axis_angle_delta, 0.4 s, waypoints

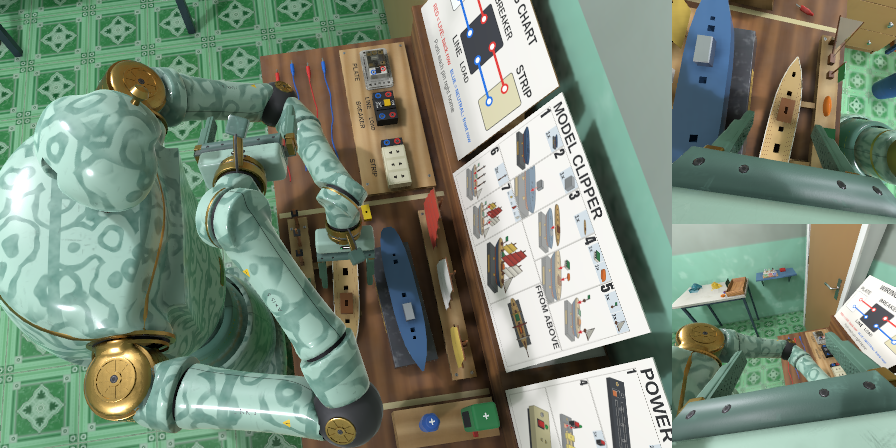R 288 97 492, 11 91 -40, 99 -7 12, 110. L 406 -51 93, -4 -50 -87, -100 8 0, 80. Base. Camera 372 -375 1225, 2 37 -93, 99 -14 -3

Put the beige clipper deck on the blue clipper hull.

right position: 0.0 0.0 0.0
left position: -0.3 0.3 -2.8; rotation: 0.00 0.02 -1.00 1.5
base: 0.0 0.0 0.0
